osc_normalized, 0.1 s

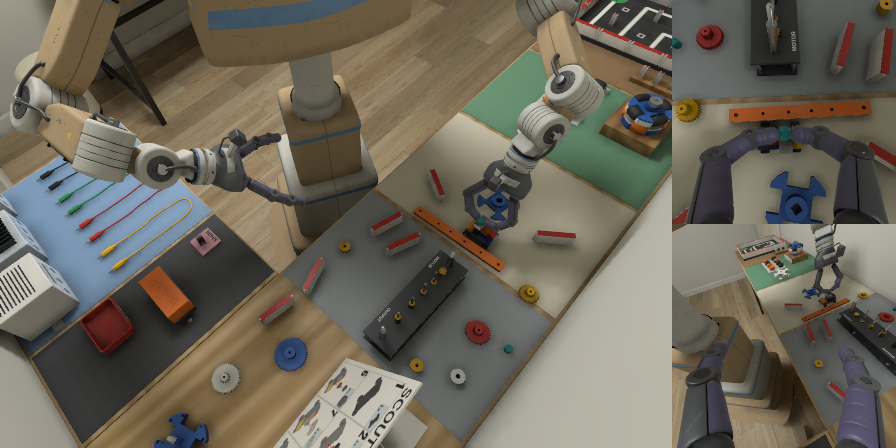R 303 -116 240, -15 82 -55, 98 8 -15, 126, tips 0 -74 146, 0 74 147. L 433 251 61, 24 -43 -87, -87 -50 1, 11, tips 0 15 130, 0 -13 131. Base. Camera 830 -109 865, -52 7 -85, 26 96 -8

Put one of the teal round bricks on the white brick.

[0.000, 0.000, 0.000, 0.000, 0.000, 0.000, -1.00, 0.000, 0.000, 0.000, 0.000, 0.000, 0.000, 0.000, -0.003, -0.005, 0.002, -0.005, -0.002, 1.00, 0.000, 0.000, 0.000, 0.000, 0.000, 0.000, 0.000, 0.000, 0.000]
